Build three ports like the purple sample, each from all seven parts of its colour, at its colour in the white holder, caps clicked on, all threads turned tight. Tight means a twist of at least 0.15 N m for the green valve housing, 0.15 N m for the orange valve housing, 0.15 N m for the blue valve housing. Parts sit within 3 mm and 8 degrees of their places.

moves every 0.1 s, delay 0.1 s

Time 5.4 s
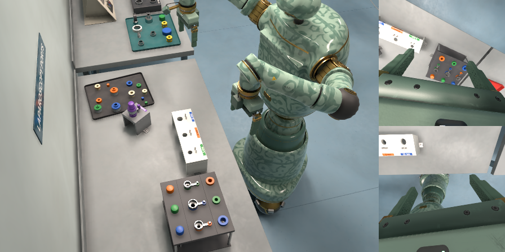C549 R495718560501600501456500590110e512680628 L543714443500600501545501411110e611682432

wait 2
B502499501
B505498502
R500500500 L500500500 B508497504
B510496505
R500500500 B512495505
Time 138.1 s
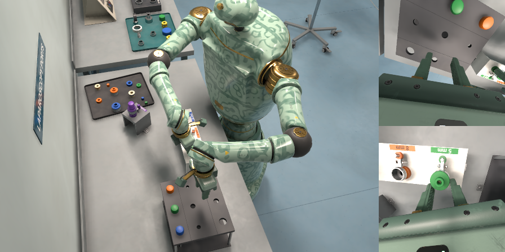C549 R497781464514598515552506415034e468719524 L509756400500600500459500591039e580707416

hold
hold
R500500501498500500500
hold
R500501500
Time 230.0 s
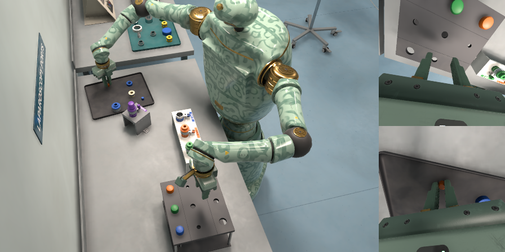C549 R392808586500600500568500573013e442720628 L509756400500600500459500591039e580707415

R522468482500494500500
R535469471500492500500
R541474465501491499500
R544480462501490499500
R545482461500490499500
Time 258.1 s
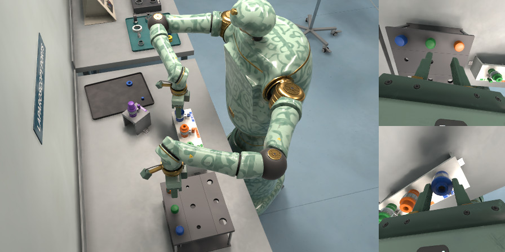C549 R487780511500600500530500595042e464715579 L486756402500600500488500599039e558707395

R501503500500557500500
R501503500500557499500
R501503500500557499500
R501503500500557500500
R501503500500557500500e503523500
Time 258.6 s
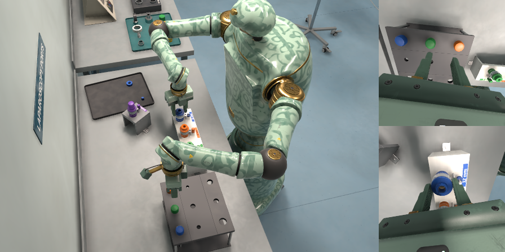C549 R487781511500600500598500519042e464724579 L486756402500600500488500599039e558707395

R501503500500556499500
R501502500500557499500
R501502500500558500500
R501502500499557500500
R501502499499557500500e503513500
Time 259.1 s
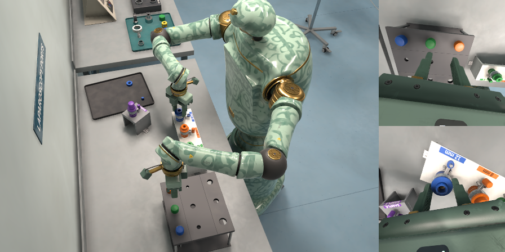C549 R487781511500600501563501422042e466734579 L486756402500600500488500599039e558707395

R501502499500557499500e501505500
R501502500499556499500e501502500
R501502500499556500500e501503501
R501502500500557500500e501504500
R500502499500557500500e500503501
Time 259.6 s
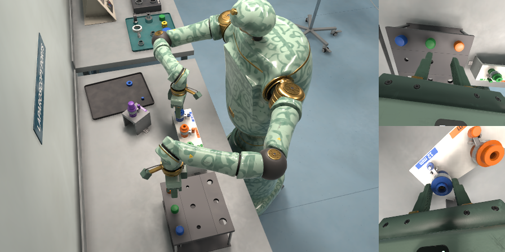C549 R488781511500600501460501408042e466735579 L486756402500600500488500599039e558707395

R500502499499557500500e501504501
R500502500499555500500
R500502500500547500500
R500502500500535500500
hold
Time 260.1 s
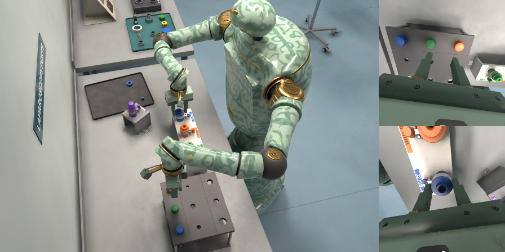C549 R487781511501600501401501486042e468739579 L486756402500600500488500599039e558707395

R501501500499502500500
R501501500500498500500
hold
hold
R500501500500499500512
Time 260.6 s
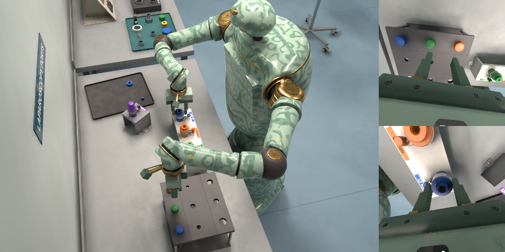C549 R488781511501600501401501488042e468739578 L486756402500600500488500599039e558707395

hold
hold
R501500500
R501500500500498500500
R501499500500487500500
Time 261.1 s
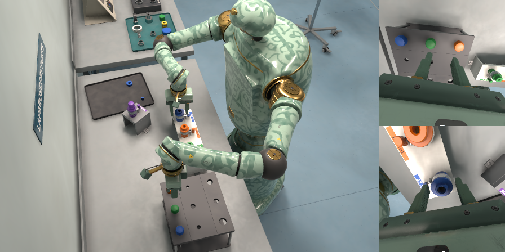C549 R488781511501600501401501486054e468740578 L486756402500600500488500599039e558707395

R500498500499473500500
R500498501499460500500
R500499501500451501500
R500499500500448501500
R501499500500447500500
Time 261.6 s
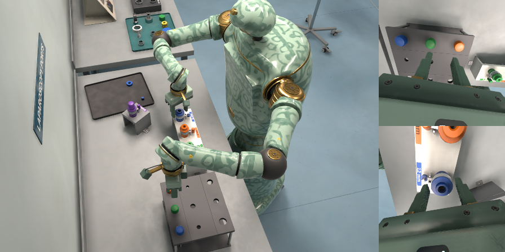C549 R487781511500600501432500427054e466732579 L486756402500600500488500599039e558707395

R501499500500447500500
R500499501500447500500
R500500501500447500500
R501500500500447500500
R501499500500447500500
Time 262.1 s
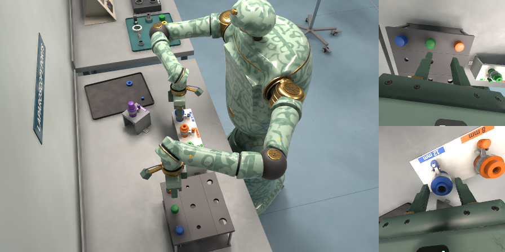C549 R487781511500600501527500404054e464722579 L486756402500600500488500599039e558707395

R500499500500447500500
R500500500500446500500
R501500500500447500500
R501499501500448500500
R500499501500447500500
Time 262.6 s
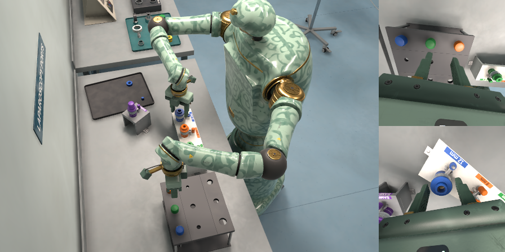C549 R488781510500600501596500473054e464713578 L486756402500600500488500599039e558707395

R500499500500446500500
R501499500500447499500
R501500500500447499500
R500500500499448500500
R500499500500456500500
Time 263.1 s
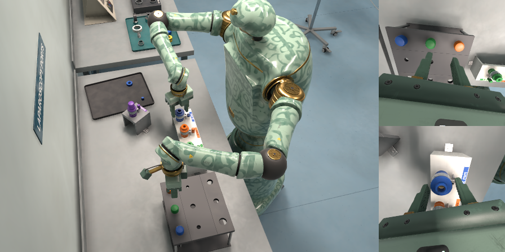C549 R488781511501600500566499575054e465706576 L486756402500600500488500599039e558707395

R501499501500466500500
R500500501500481500500
R500500500
hold
hold
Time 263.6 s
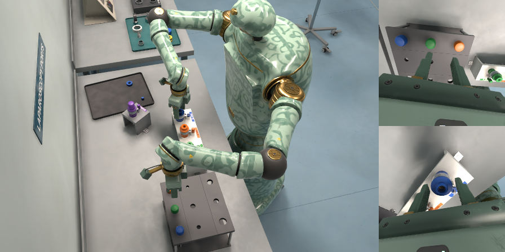C549 R487781511501600501538499592054e465704576 L486756402500600500488500599039e558707395

R501499500500500500497
R501499501500500500496
hold
R500500500500500500497
hold
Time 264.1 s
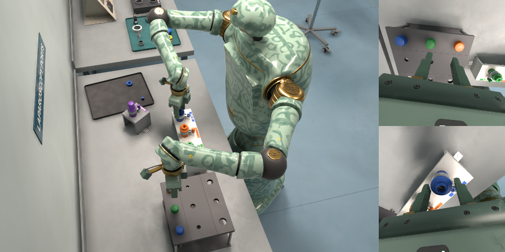C549 R488781511501600501538499592047e465704576 L486756402500600500488500599039e558707395

R500500500500500500497
hold
R501499501500500500497
hold
hold
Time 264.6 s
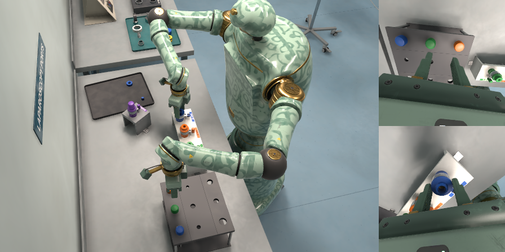C549 R487781511501600501538499592042e465704576 L486756402500600500488500599039e558707395

R500499500
hold
hold
R501499500500500500490
R501499500500500500490
R500500500500500500490
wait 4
R501501500500514500500
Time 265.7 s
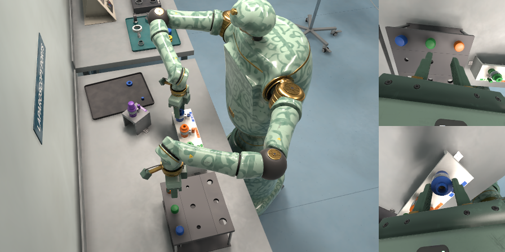C549 R487781511501600501538499592042e465704576 L486756402500600500488500599039e558707395

R501502500500530500500e498512503
R501502500500543500500
R500502500500552500500
R500502500500555500500
R501502501500555500500
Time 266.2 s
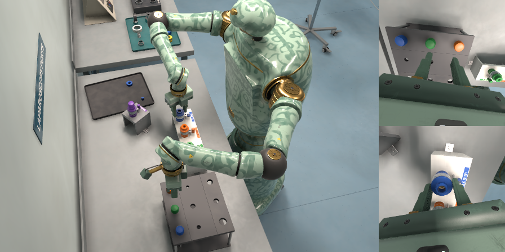C549 R487781511501600500594499535042e464710577 L486756402500600500488500599039e558707395

R501502501500556500500
R501502500500556500500
R501502500500556500500
R501502500500556500500
R501502500500556500500
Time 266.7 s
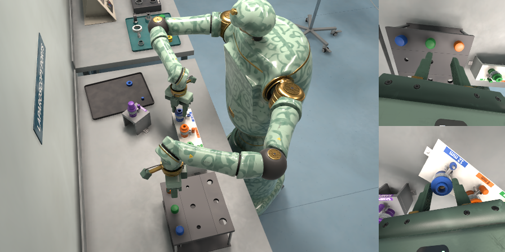C549 R487781511500600500576500435042e464718579 L486756402500600500488500599039e558707395

R501502500500556500500
R501502500500556500500
R501502500500556499500e502522501
R501502500500555499500
R501502500500556500500
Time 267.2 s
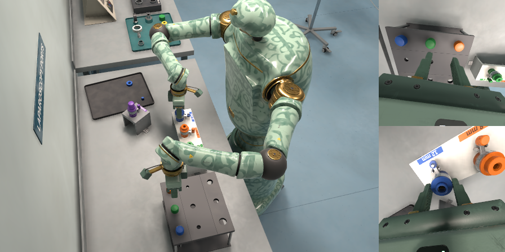C549 R487781511501600500480500402042e465728579 L486756402500600500488500599039e558707395

R501502500500556500500
R501502500500554500500
R501502500500547500500
R501502500500536500500
R501501500
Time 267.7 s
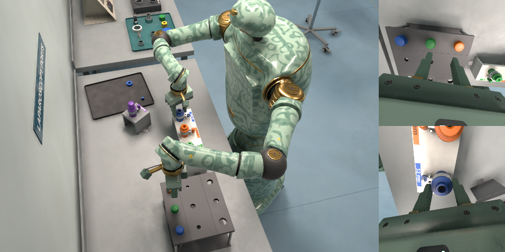C549 R487781511500600501410500456042e466736579 L486756402500600500488500599039e558707395

R501501500500501499500
hold
R501501500500498500500
hold
hold
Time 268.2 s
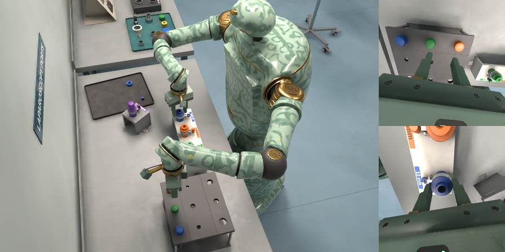C549 R487781511500600501410500456042e466736579 L486756402500600500488500599039e558707395

R501501500500500500512
hold
hold
hold
R500499500500493500500
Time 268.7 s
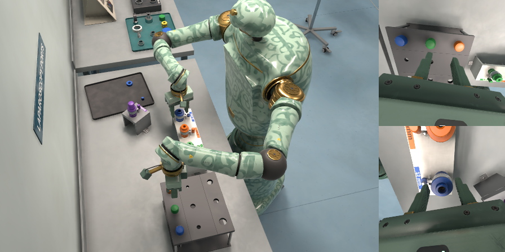C549 R488782511500600501410500456054e466736579 L486756402500600500488500599039e558707395

R500498500500479500500
R500497500500464500500
R501498501500453500500
R501499501500447500500
R500500500500444500500
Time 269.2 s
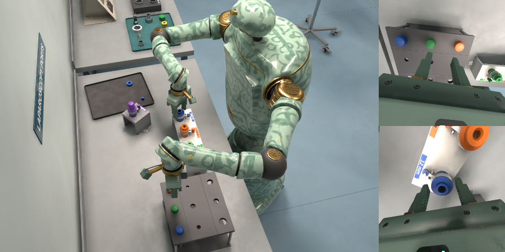C549 R488781511500600501462501408054e465728579 L486756402500600500488500599039e558707395

R500500500500444500500e498486501
R501499500500445500500
R501499500499445500500
R501499500499444500500
R500499501500445500500
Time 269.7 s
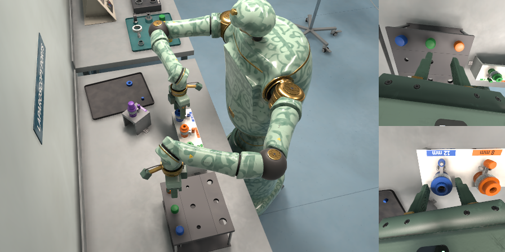C549 R488781511500600500563499422054e464720579 L486756402500600500488500599039e558707395

R500500501500445500500
R501500500500445500500
R501499500500444500500
R500499500500444500500
R500500500499445500500
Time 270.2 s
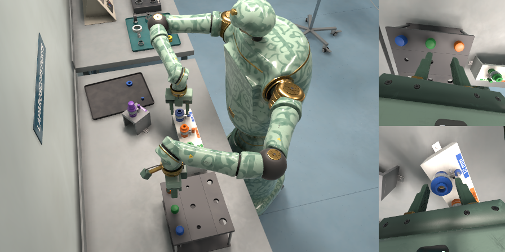C549 R487781511501600500598499518054e464711578 L486756402500600500488500599039e558707395

R501499500499445500500
R501499501500444501500
R501500501500444501500
R501500500500445500500
R500499500500445500500
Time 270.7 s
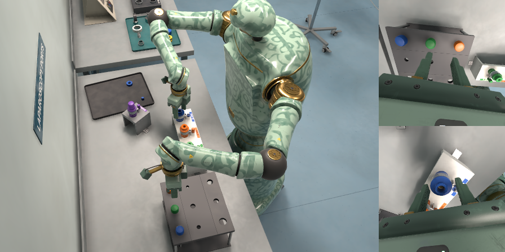C549 R488781511501600500531500595054e465704576 L486756402500600500488500599039e558707395

R500499500500445500500
R500499500500444500500
R500500501500445500500
R500500501500449500500
R501499500500458500500
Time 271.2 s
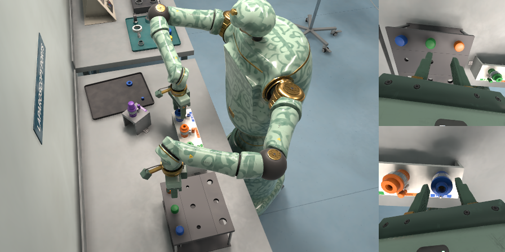C549 R487781511501600500433501575054e466698575 L486756402500600500488500599039e558707395

R501499500500473501500
R501500501500488500500
hold
R500499500
hold
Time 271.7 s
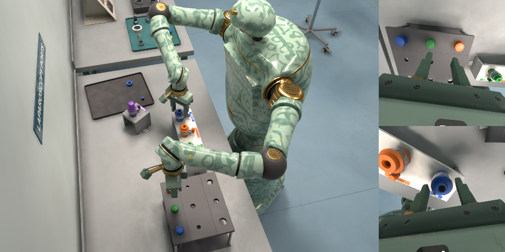C549 R487781511501600500417501556054e466697574 L486756402500600500488500599039e558707395

R500499500500500501497
R500500500500500501496
R501500500500500500500
R501500500500500500497
hold
R500499501500500500497
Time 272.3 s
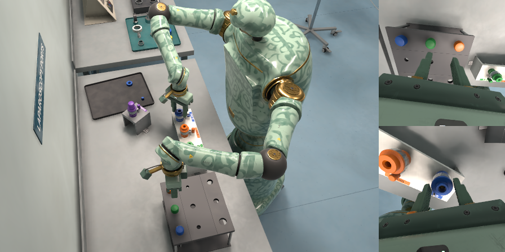C549 R487781511500600500417500556047e467697574 L486756402500600500488500599039e558707395

hold
R501500500500500500497
R501500500
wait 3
R500500500500500500495
hold
R501500500500500500495
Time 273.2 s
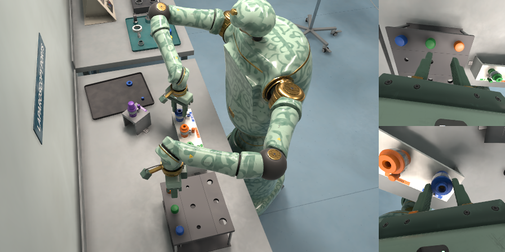C549 R487781511500600500417500556042e467697574 L486756402500600500488500599039e558707395

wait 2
R500501500500515500500
R500502500500531500500
R500503500500543500500
R500503500500551500500
R500503500500556500500
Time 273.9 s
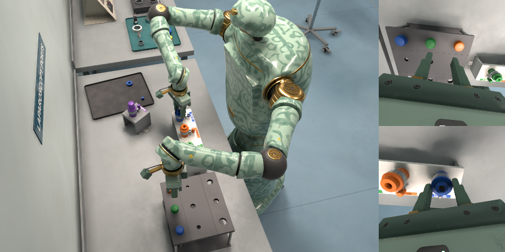C549 R488781511500600501464500593042e466699574 L486756402500600500488500599039e558707395

R500502500500557500500
R500502500500557500500e497517504
R500502500500557500500
R500502500500557500500
R500502500500556500500
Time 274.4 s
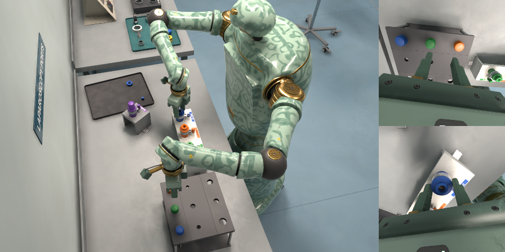C549 R487781511500600501566499575042e464707576 L486756402500600500488500599039e558707395

R500502500500556500500
R500502500500557500500
R500502500500557500500
R500502500500557500500
R500502500500557500500
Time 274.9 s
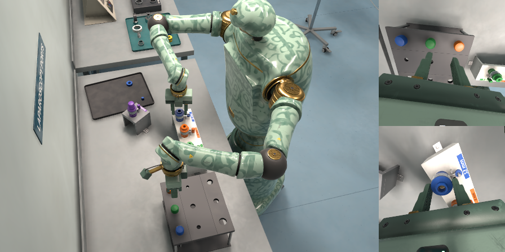C549 R487781511501600501598500478042e464714578 L486756402500600500488500599039e558707395

R500502500500556500500
R501502500500550500500
R501502501500543500500
R500502501500535500500
R500502500500531500500
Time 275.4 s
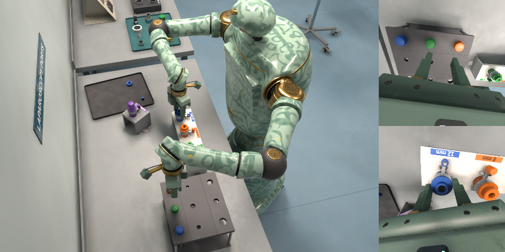C549 R487781511501600501541500409043e464721579 L486756402500600500488500599039e558707395

R500502499500528500500
R501501499500524500500
R501501499500514500500
hold
R501501499499503500500
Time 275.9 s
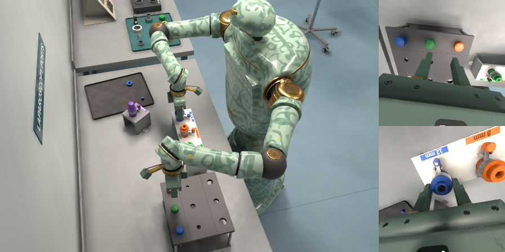C549 R487782511501600501515501401042e464724579 L486756402500600500488500599039e558707395

hold
hold
R501501499500501500513
hold
hold
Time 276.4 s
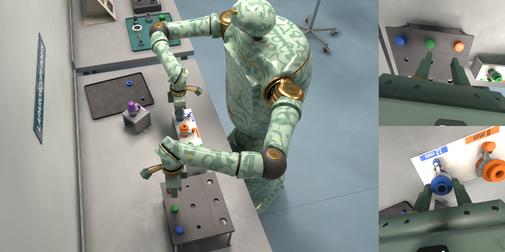C549 R487782511501600501514501401055e464724579 L486756402500600500488500599039e558707395

hold
hold
hold
hold
R501485500
R499472503500499500500
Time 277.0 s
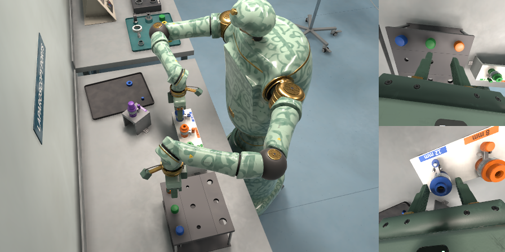C549 R487781511501600501513501401055e464723579 L486756402500600500488500599039e558707395

R490472514500496500500
R480479525500494500500
R471493536500492500500e503494542
R465506543500490500500
R463513545500490500500
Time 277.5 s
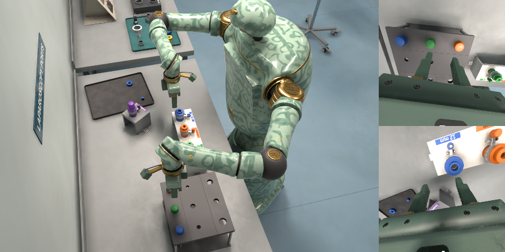C549 R477772523501600500524500403055e465717597 L486756402500600501488499599039e558707395

R463515544500489500500
R463517544500489500500
R463517544500489501500
R463517544500488501500
R463518544500488501500
